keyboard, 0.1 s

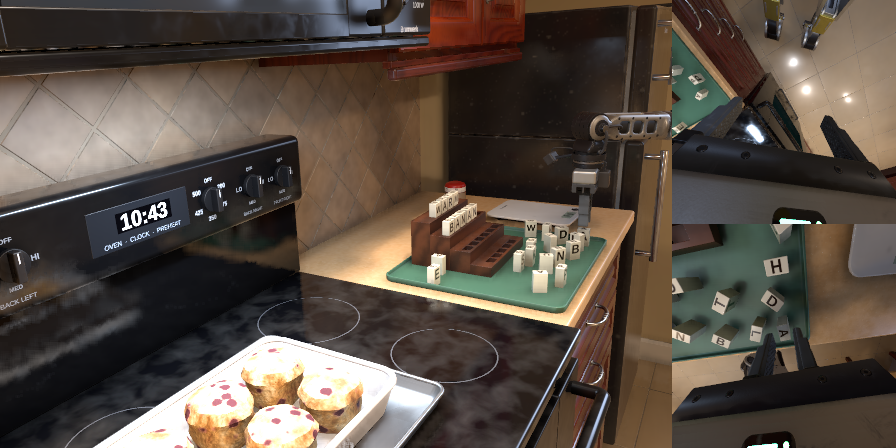R 540 403 1250, 0 100 0, 50 0 87, 26. L 547 194 785, 0 100 0, 25 0 -97, 110. Camera 470, -2 29 96, 100 6 0

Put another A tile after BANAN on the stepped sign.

R> f1
